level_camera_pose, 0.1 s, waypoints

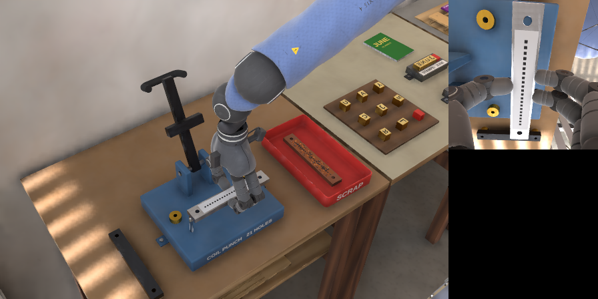R 9 872 727, -1 100 -2, 58 -1 -82, 26, tips 0 -25 158, 15 23 159, -15 23 159. Camera 1779, -1 71 71, 100 1 0
R502718432499600498558499418026t500500500i500500500m500500500

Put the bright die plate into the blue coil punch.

R500718433500600499558499419011t500517490i500485493m500486493
